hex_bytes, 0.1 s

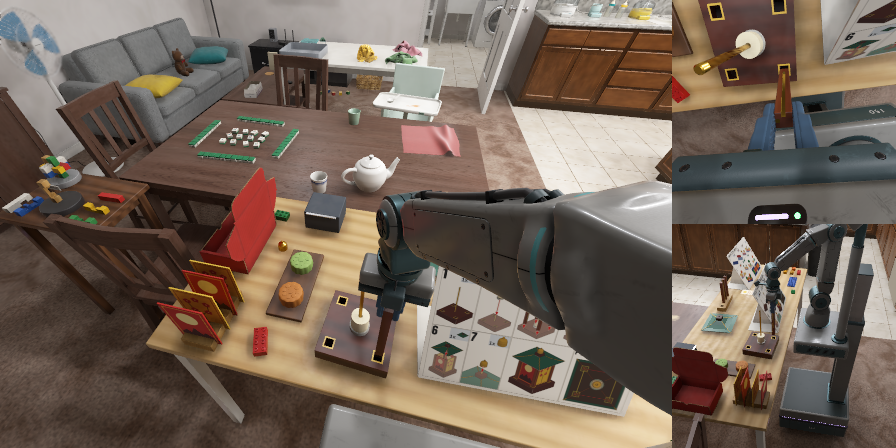R 95 488 281, 0 100 -1, 96 0 -28, 17. Base. Camera 725, 0 69 72, 100 0 0

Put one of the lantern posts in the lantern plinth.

800800800800800800FFF800800800
